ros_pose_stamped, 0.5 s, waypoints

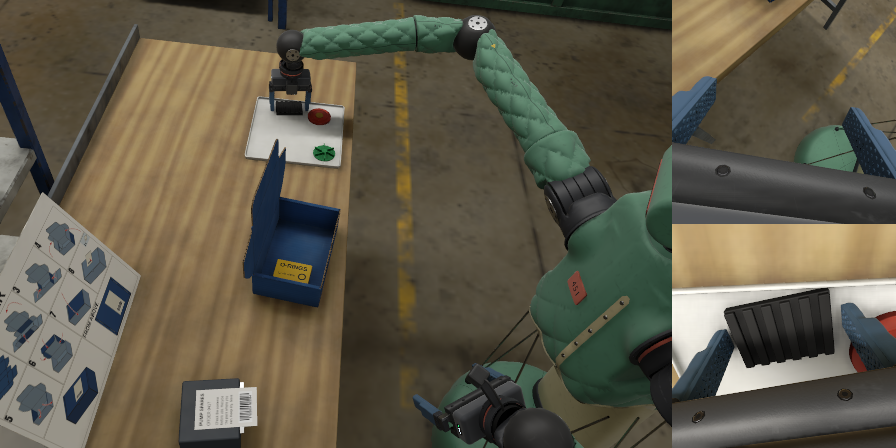R 654 -868 876, 0 0 -100, -100 8 0, 94. L 561 173 1125, 17 -72 -68, -96 -28 5, 110. Base. Camera 917 520 2019, -21 -61 -76, -97 21 10
right_pose: {position: {x: 0.6536, y: -0.8678, z: 0.8760}, orientation: {x: -0.677, y: 0.736, z: -0.001, w: 0.000}}
right_gripper: {position: 0.0937}
left_pose: {position: {x: 0.5614, y: 0.1730, z: 1.1246}, orientation: {x: 0.739, y: -0.540, z: 0.307, w: 0.260}}
left_gripper: {position: 0.1100}
base: {forward: 0.0000, left: 0.0000, turn_left: 0.000}

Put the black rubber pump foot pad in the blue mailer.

right_pose: {position: {x: 0.6538, y: -0.8685, z: 0.8756}, orientation: {x: -0.677, y: 0.736, z: -0.001, w: 0.001}}
right_gripper: {position: 0.0737}
left_pose: {position: {x: 0.5615, y: 0.1730, z: 1.1245}, orientation: {x: 0.739, y: -0.540, z: 0.307, w: 0.261}}
